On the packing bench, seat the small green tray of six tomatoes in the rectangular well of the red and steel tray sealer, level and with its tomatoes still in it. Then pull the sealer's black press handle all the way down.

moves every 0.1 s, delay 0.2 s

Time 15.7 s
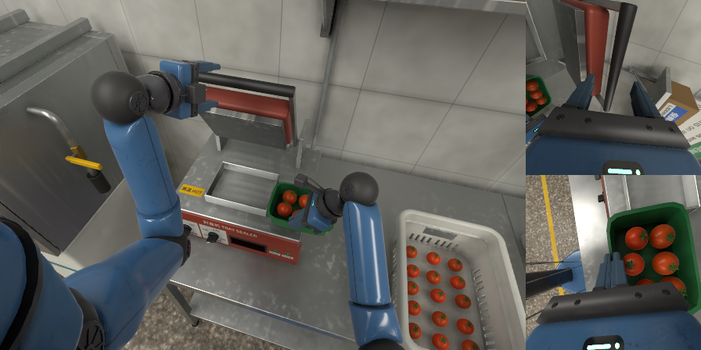C549 R515665348450585517529498596003e551649264 L472584383543540581513409539065e447637314

R460500535
R460500532
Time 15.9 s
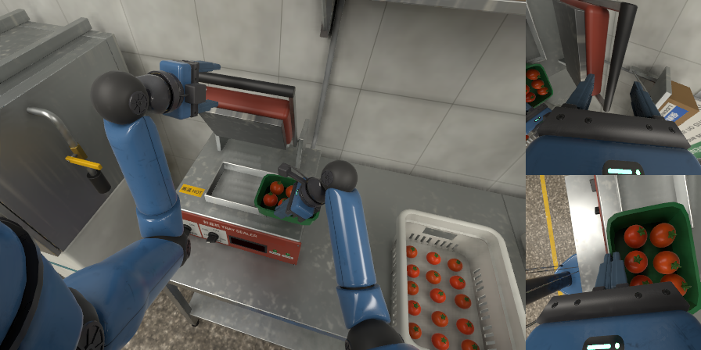C549 R504665358450585517529498596003e545643274 L472584383543540581513409539065e447637314

R461501528
R462501525
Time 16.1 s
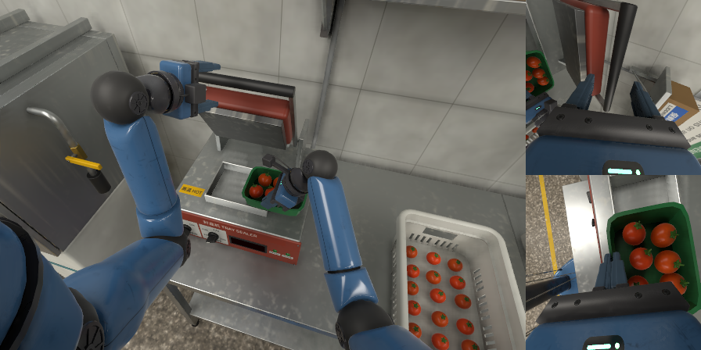C549 R495665365450585517529498596003e541638280 L472584383543540581513409539065e447637314

R465502521
R469503518
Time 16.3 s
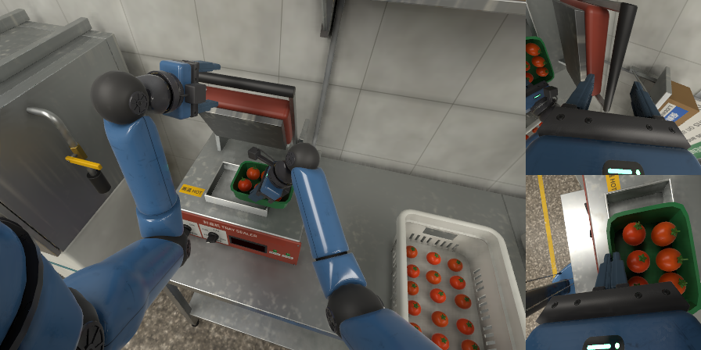C549 R488665369450585517529498596003e539636283 L472584383543540581512409539065e447637314

R475503514
R482501510
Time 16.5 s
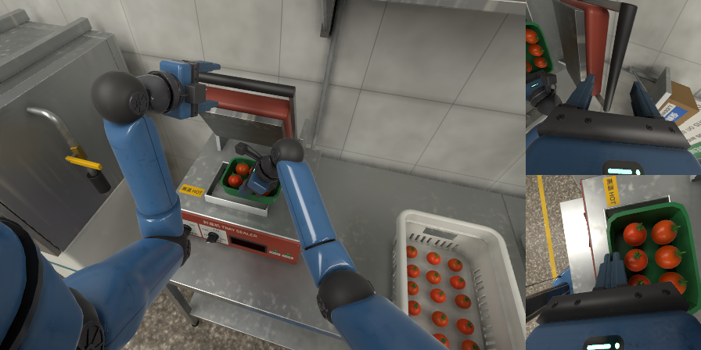C549 R479666375450585517529498596003e533628289 L472584383543540581512409539065e447637314

R490501506
R496500502
